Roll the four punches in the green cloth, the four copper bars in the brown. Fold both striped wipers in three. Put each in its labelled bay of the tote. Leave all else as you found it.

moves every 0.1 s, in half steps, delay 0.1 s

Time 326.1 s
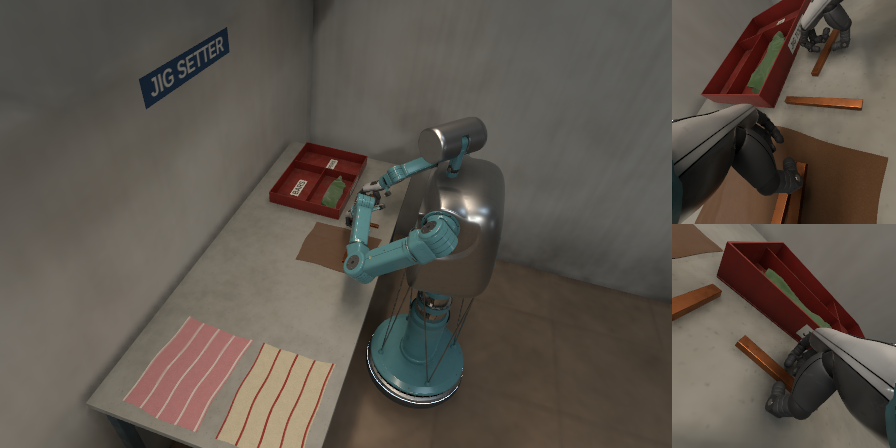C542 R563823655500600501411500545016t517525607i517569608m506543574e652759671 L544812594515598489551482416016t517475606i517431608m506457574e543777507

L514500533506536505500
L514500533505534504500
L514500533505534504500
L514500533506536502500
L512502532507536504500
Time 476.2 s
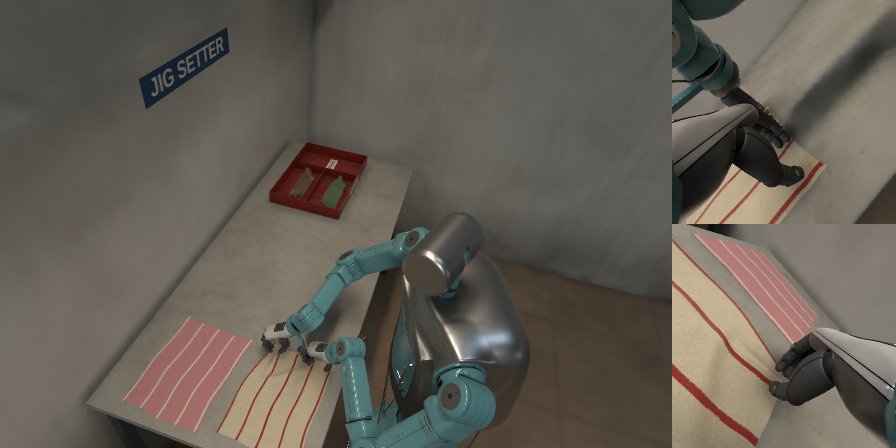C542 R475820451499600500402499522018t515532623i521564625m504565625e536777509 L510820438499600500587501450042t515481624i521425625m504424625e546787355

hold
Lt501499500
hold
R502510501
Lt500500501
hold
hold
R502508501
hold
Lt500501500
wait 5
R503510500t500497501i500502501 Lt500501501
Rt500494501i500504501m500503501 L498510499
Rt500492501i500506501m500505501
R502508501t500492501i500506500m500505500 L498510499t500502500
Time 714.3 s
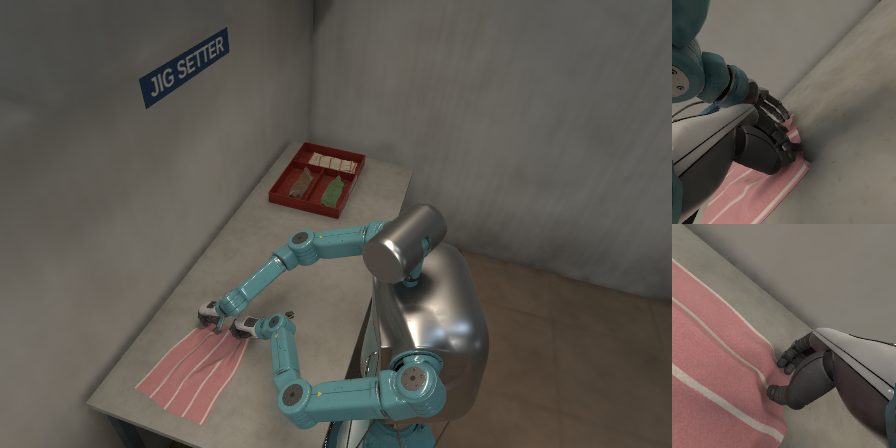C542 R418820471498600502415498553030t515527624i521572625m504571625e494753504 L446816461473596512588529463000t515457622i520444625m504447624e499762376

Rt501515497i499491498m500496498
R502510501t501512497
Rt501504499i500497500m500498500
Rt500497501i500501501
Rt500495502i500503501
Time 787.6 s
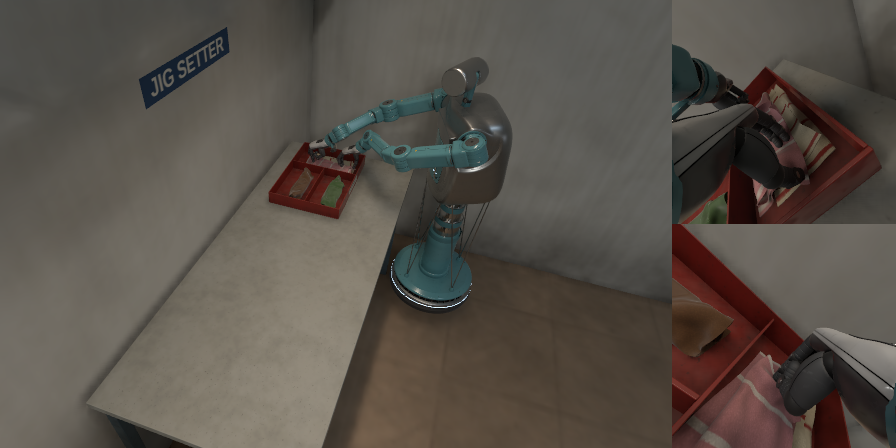C542 R496815729488599503406488531000t521544580i518548624m506544575e588752753 L540817724498600500594502466047t515484624i521423625m504423625e593755650

R500506500
R500506500
R500506500
R500504500
R500504500
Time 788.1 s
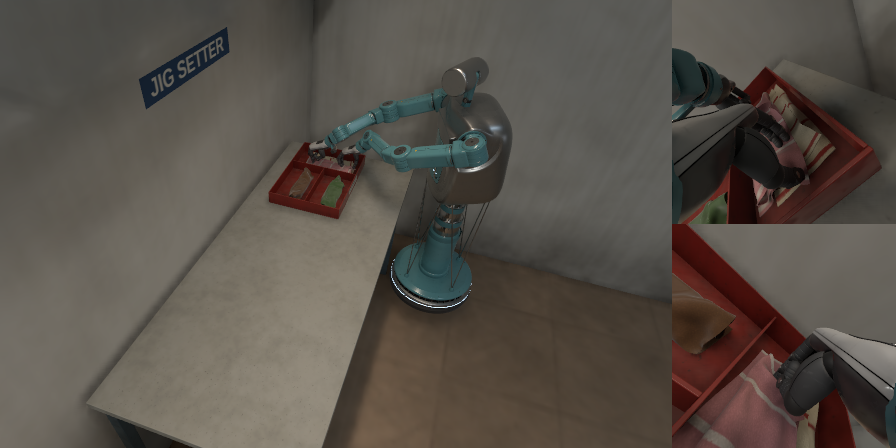C542 R496816729488599504406488531000t521544580i518548624m506544575e588752752 L540817725498600500594502466047t515484624i521423625m504423625e593755650

R500504500
R500504500
hold
hold
hold
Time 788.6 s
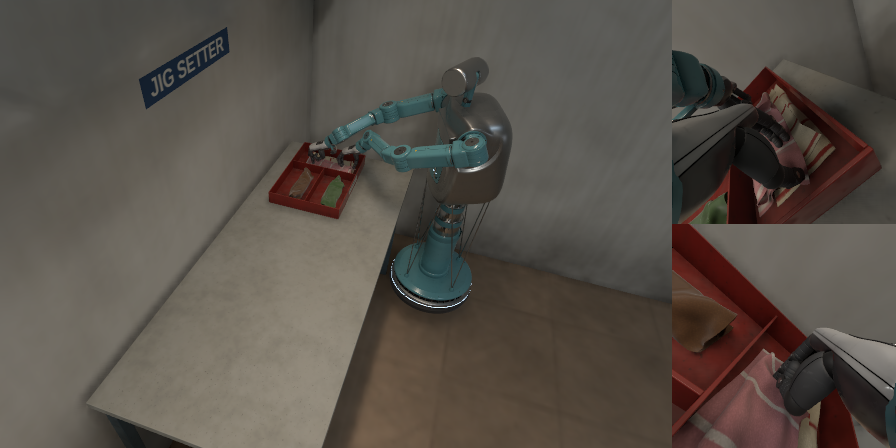C542 R496817729488599504406488531000t521544580i518548624m506544575e588753752 L540817725498600500594502466047t515484624i521423625m504423625e593755650

hold
L500502500500498500500
R499502502500498500500 L500504500503498500500
hold
R499502502 L498502499500500500500
R496502505 L499502502
R493502505
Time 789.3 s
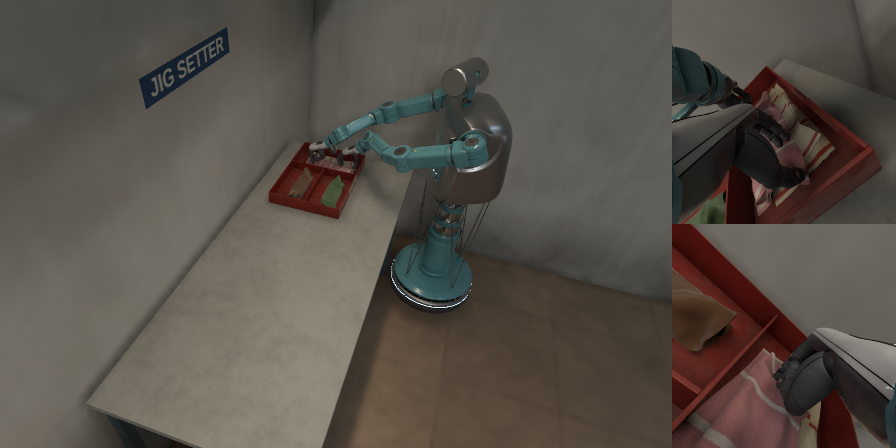C542 R495818729488599503405488530000t521544580i518547624m506544575e588753752 L540817724498600501594502467047t515484624i521423625m504423625e593756649

R492500506 L500502500
R491500508i499501500
R491500508 Lm500499500
R491500508
R491500508
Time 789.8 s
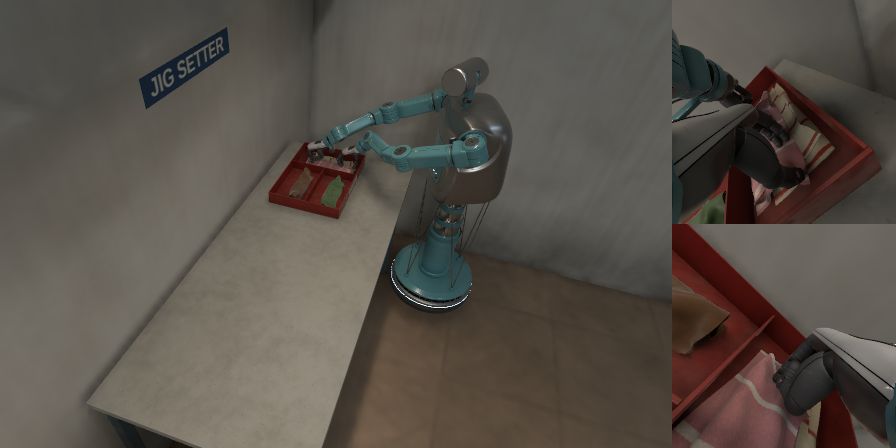C542 R493818731488599503405488530000t521544580i518546624m506544575e587752749 L540818725498600501594502467047t515484624i521422625m504422625e593756650

R489500506
R489500506 Lt499501501
R491502508i499503501
R489502506i499504501
R489500506 Lt500501500
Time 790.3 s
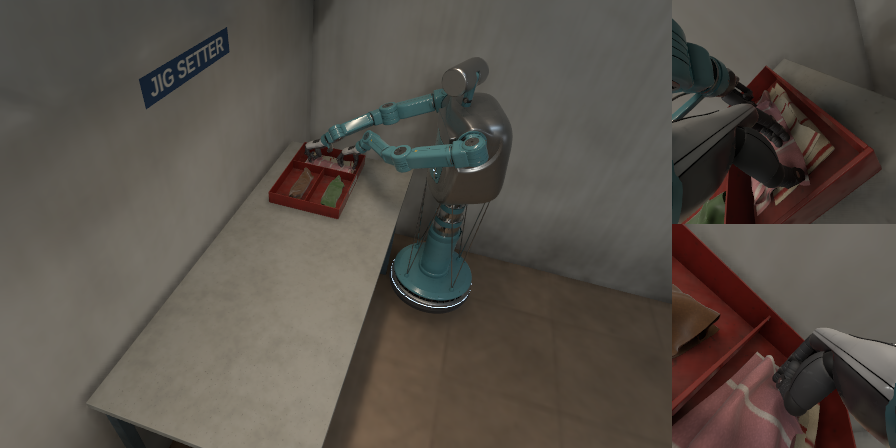C542 R491818733488599503405488530000t521544580i518546624m506544575e587752745 L540818725498600501594502467047t515484625i521422625m504422625e593756650

R490500505i499504501 Lm500500501
R495500506
Ri499505502
hold
Ri499505502 Lt500501499
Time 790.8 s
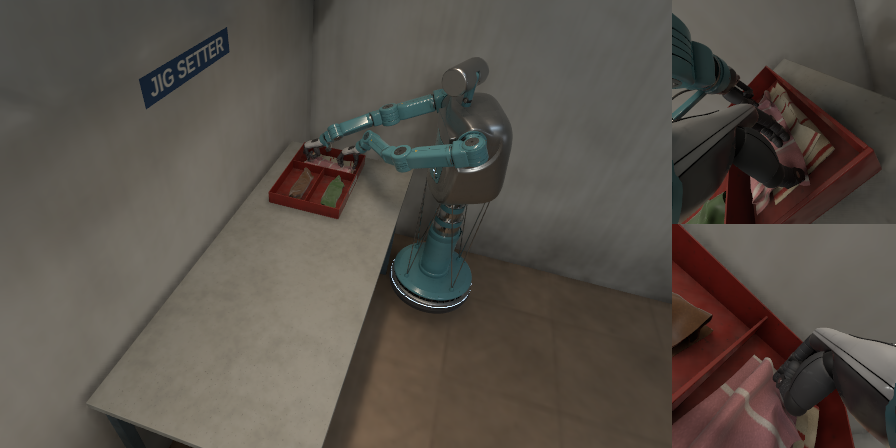C542 R489818734488599503405488530000t521544580i517548624m506544575e586751740 L540817725498600501594502467047t515484625i521422625m504422626e593756650

hold
hold
hold
R499502502 Lm499500499
Ri499502500 Lt501500500
hold
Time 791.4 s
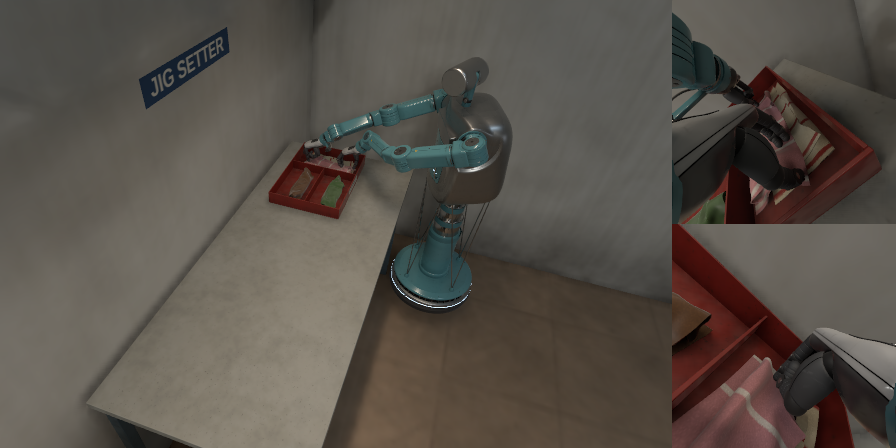C542 R489818734488599503405488530000t521544580i517549625m506544575e586751739 L540818725498600501594502467048t515485624i521422625m504422625e593756650

Lt501499501
R500502500i499504501
Lm501499501
Ri499505501
R500498500
R500492500
R500480503i499505501
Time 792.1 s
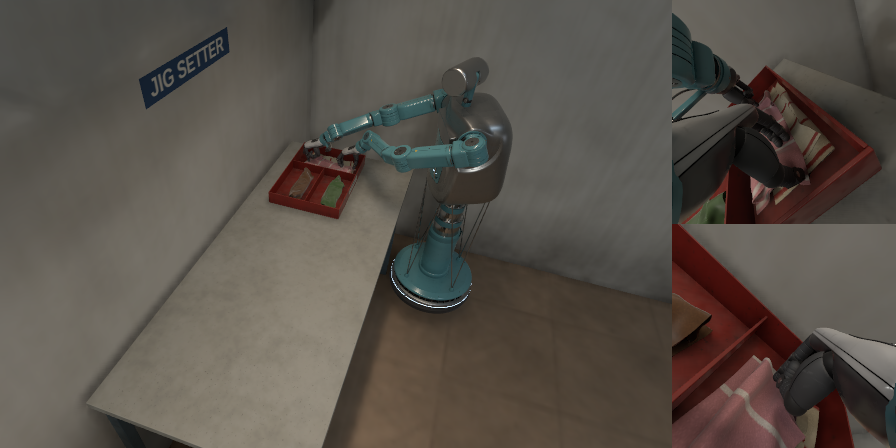C542 R489817734488599503405488530000t521544580i517548624m506544575e586751739 L540818724498600501594502467047t515484625i521422625m504422625e593756650

R502470504501502498500i499504501
R506466508i500502501
R512468510i500501500
R517472517i500499500 Lt500500499
R520476520i500499500 Lm500500499
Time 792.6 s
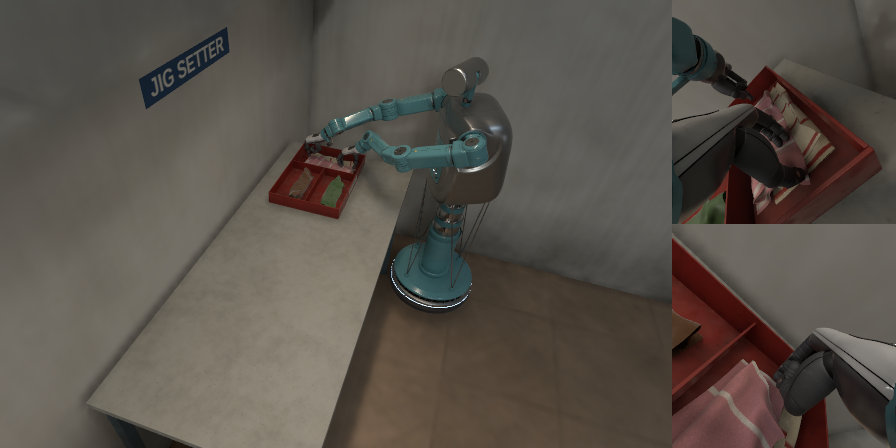C542 R491810736489599504405488530000t521544580i517549625m506544575e586749751 L540818725498600501594502467047t515484625i521422625m504422625e593756650

R517484517500500500500i500499500
R512492513e505492531
Lm500500501
R500498503 Lt499500501
hold
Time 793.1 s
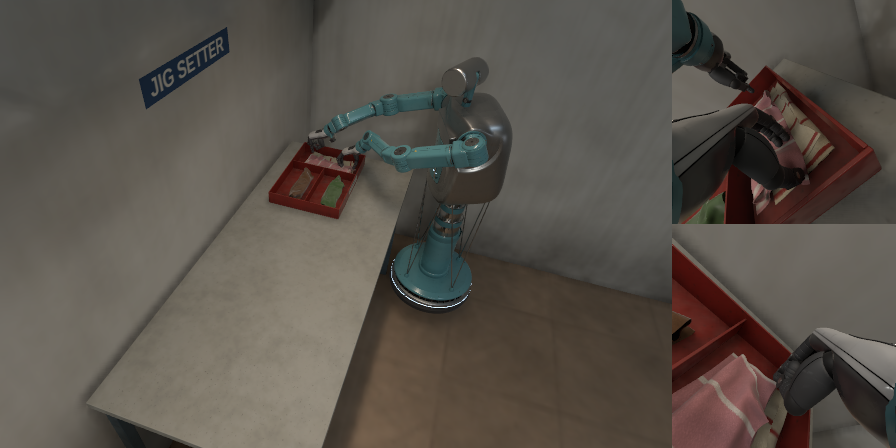C542 R494807739489599504406488530000t521544580i517548624m506544575e588748761 L540818725498600501594502467047t515484624i521422625m504422625e593756650

hold
R501500498
Lt500501500
hold
R502502501
R503506500
R504508498
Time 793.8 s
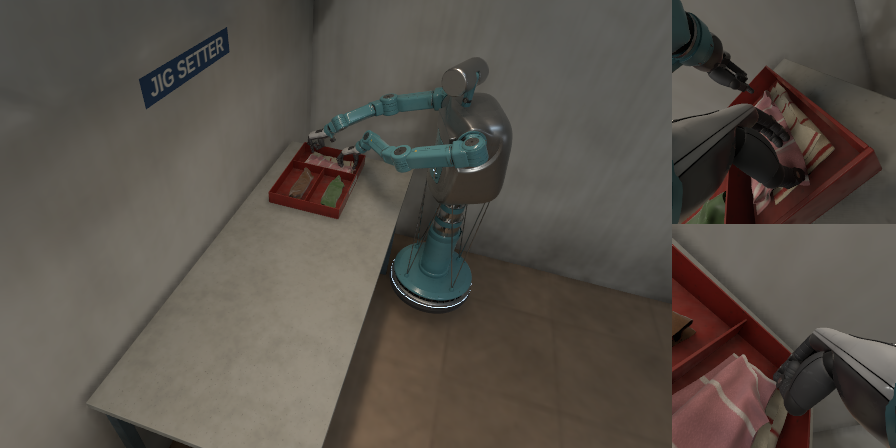C542 R494807739489599504405488530000t521544580i517548624m506544575e588748761 L540818725498600501594502467047t515484625i521422625m504422625e593756650

R507510498499500502500 Lm499500500
R507510498
R507510498
R505510497
R505510497
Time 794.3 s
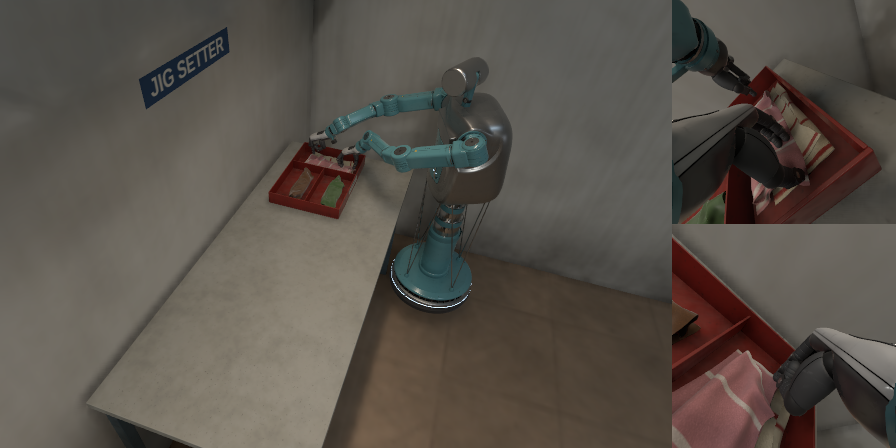C542 R496809738488599504406487530000t521544580i517548624m506544575e589749762 L540818725498600501594502467047t515484625i521422625m503422625e593756650

R505510497
R507510498 Lm501500500
R507510498 Lt501500500
R505510497
R504512498
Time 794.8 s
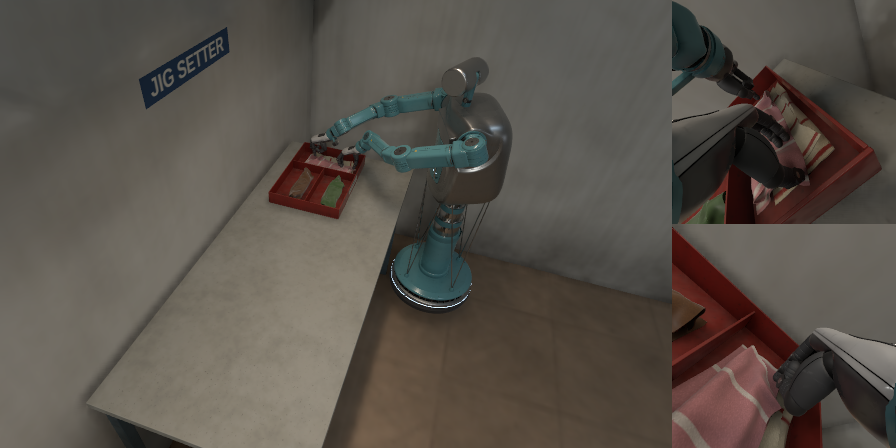C542 R498812738488599504406487530000t521544580i517548624m506544575e590750763 L540818725498600501594502467047t515484625i521422625m504422625e593756650

R503512497
R504512498 Lt500500499
R504512498 Lm500499500
R503512500
R501512498
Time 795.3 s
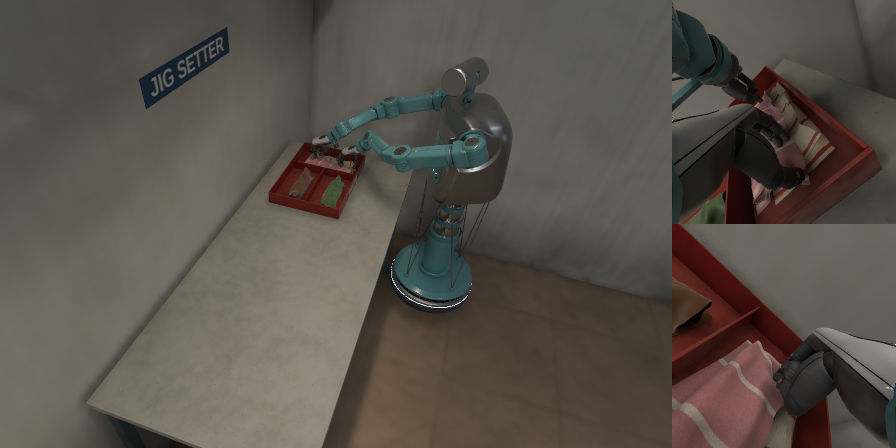C542 R499814737488599504406488530000t521544580i517548624m506544575e590752763 L540818725498600501594502467047t515484624i521422625m504422625e593756650

R501512498
R500510500
R500508500 Lt500500501
R499506502
R496504502
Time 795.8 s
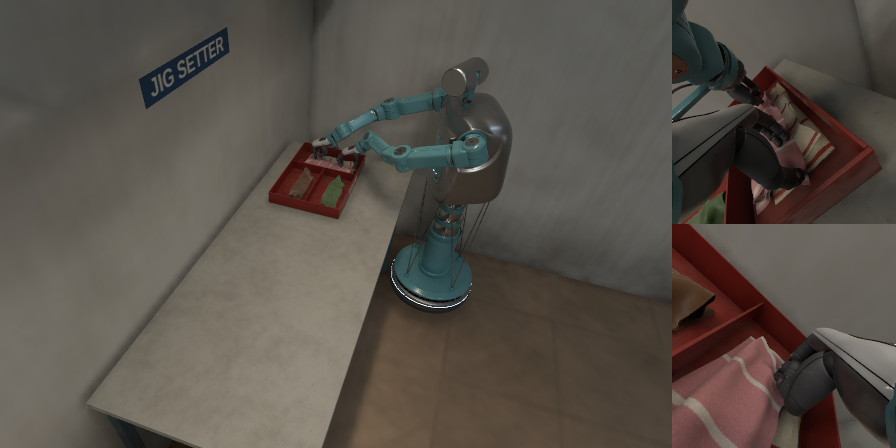C542 R499817737488599504406487530000t521544580i517548624m506544575e590753762 L540818725498600501594502467048t515484624i521422625m504422625e593756650

R493502505
R490500505
R488500505 Lm499500500
R489500506i500501500
R489500506
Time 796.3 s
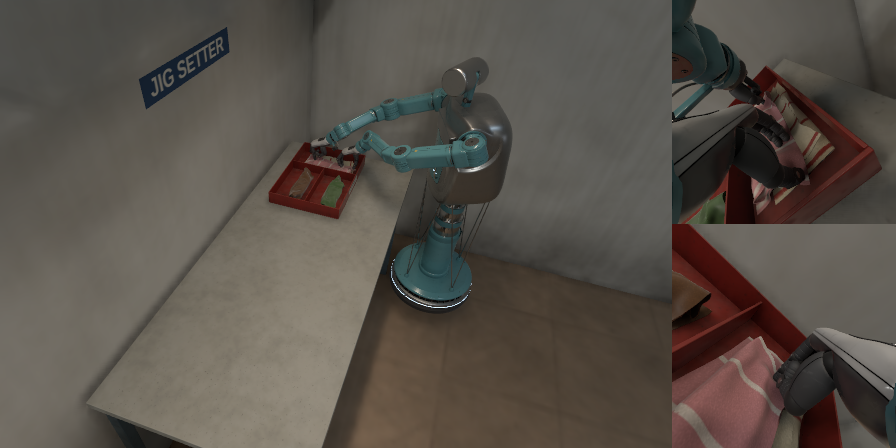C542 R497818738488599504406488530000t521544580i517547624m506544575e590753760 L540818725498600501594502467047t515484625i521422625m504422625e593756650

R489500506
R489500506
R489500506
R488500505 Lm501500500
R489500506
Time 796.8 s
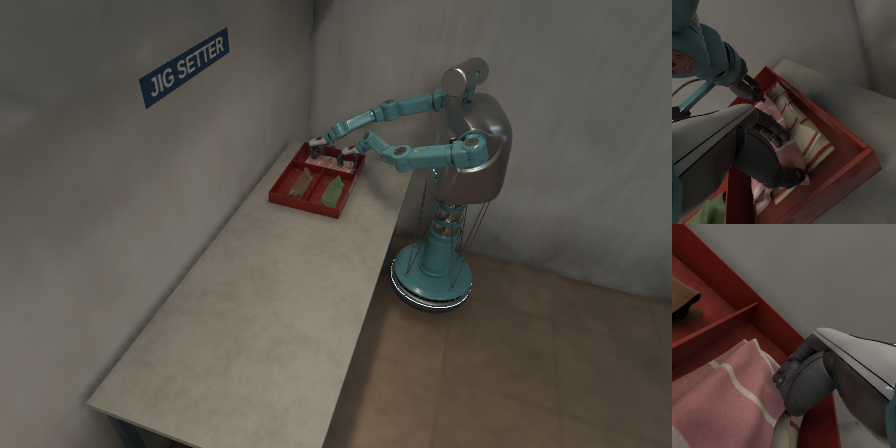C542 R494818739488599504406488530000t521544580i518545624m506544575e589753757 L540818725498600501594502467047t515484625i521422625m503422625e593756650

R490500505
Ri499504501
hold
hold
R499494502i499505502 L500494500
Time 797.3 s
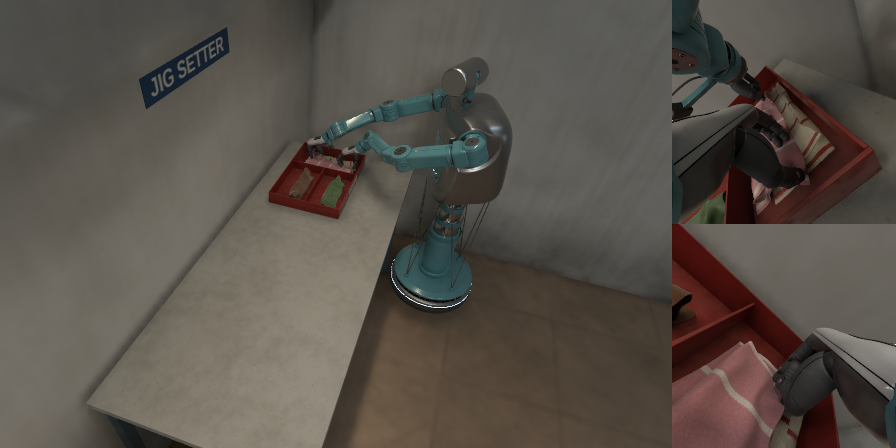C542 R492817740488599504406488530000t521544580i518546624m506544575e588752754 L540818725498600501594502467047t515484625i521422625m504422625e593756650

R499486502 L500484500
R500470500 L499468502500502503500
R500456500i500501500 L499456502
R501448498i500499500 L500450500502502504500
R503448500e498472527 L500448497502502504500
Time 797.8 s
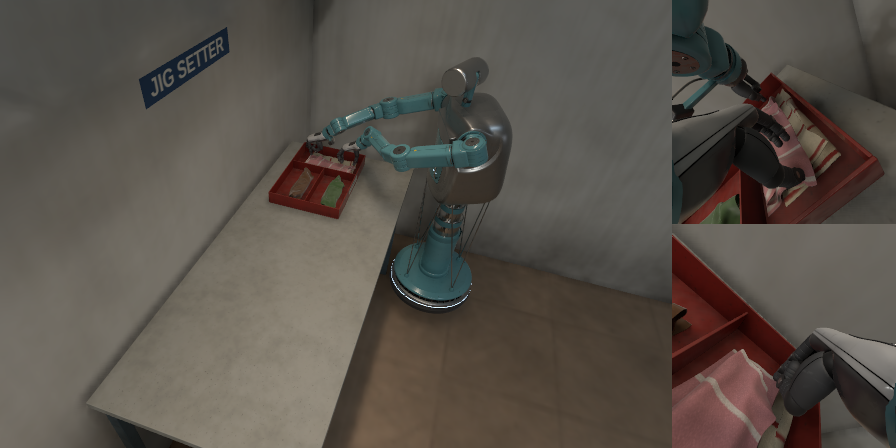C542 R492810741488599504406487530000t521544580i517547624m506544575e588750758 L540810725497600501594503466047t515484625i521422625m504422625e591754648

R508448499 L498448496502502504500
R511448502 L498448496502502504500e483474483
R516450503500500500500 L498450496502504504500
R517452502 L498454496503504505500
R513466501502500501500 L500466494502502504500
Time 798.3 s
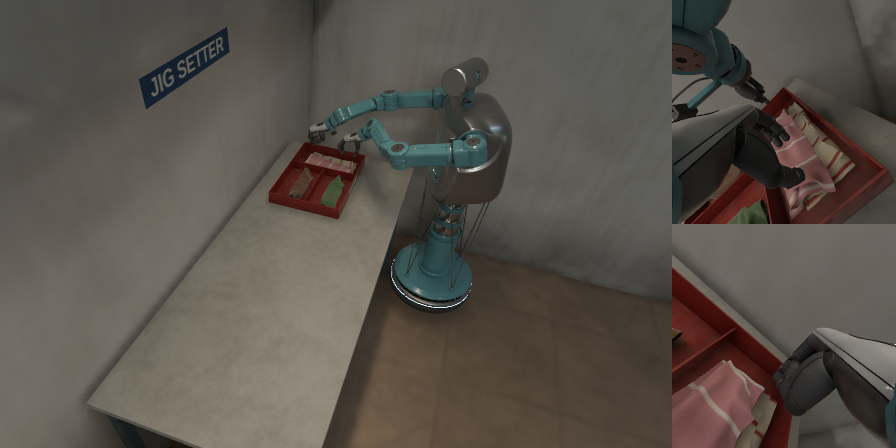C542 R495797741487599504406487530000t521544580i517548625m506544575e588744766 L539797724492600503593508464047t515484625i521422625m504422625e587748643

R507478501 L500478497500502503500
R504490501 L500490500
hold
hold
hold
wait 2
